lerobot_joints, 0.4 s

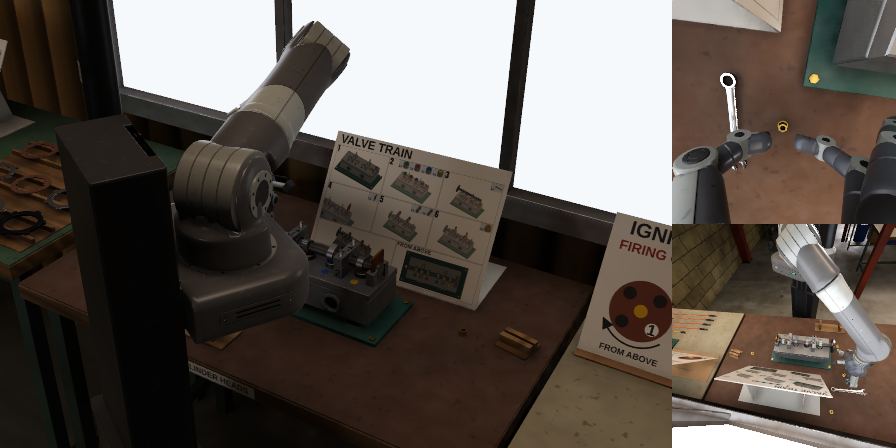R joints -39 76 41 77 -73 57 -133, 339 569 44, 0 -1 -100, -82 -57 0, 26, tips 0 -27 158, 30 124 158, 0 22 160, -30 124 158. Torso joints 932. Base. Camera -316 -1042 1078, 41 76 -51, 88 -47 0
{"j1.pos": -38.7, "j2.pos": 75.7, "j3.pos": 40.9, "j4.pos": 77.3, "j5.pos": -73.0, "j6.pos": 57.2, "j7.pos": -133.2, "grip.pos": 17, "thumb_x.pos": 0.0, "thumb_y.pos": -26.9, "thumb_z.pos": 157.9, "index_x.pos": 30.3, "index_y.pos": 124.0, "index_z.pos": 157.7, "middle_x.pos": 0.0, "middle_y.pos": 22.0, "middle_z.pos": 159.6, "ring_x.pos": -30.3, "ring_y.pos": 123.7, "ring_z.pos": 157.7, "t1.pos": 931.6, "forward.pos": 0.0, "left.pos": 0.0, "turn_left.pos": 0.0}

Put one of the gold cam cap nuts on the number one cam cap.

{"j1.pos": -38.8, "j2.pos": 76.2, "j3.pos": 40.7, "j4.pos": 76.9, "j5.pos": -73.1, "j6.pos": 57.0, "j7.pos": -133.1, "grip.pos": 17, "thumb_x.pos": 0.0, "thumb_y.pos": -26.3, "thumb_z.pos": 157.6, "index_x.pos": 30.3, "index_y.pos": 124.2, "index_z.pos": 157.3, "middle_x.pos": 0.0, "middle_y.pos": 23.2, "middle_z.pos": 159.8, "ring_x.pos": -30.3, "ring_y.pos": 124.6, "ring_z.pos": 156.0, "t1.pos": 931.5, "forward.pos": 0.0, "left.pos": 0.0, "turn_left.pos": 0.0}
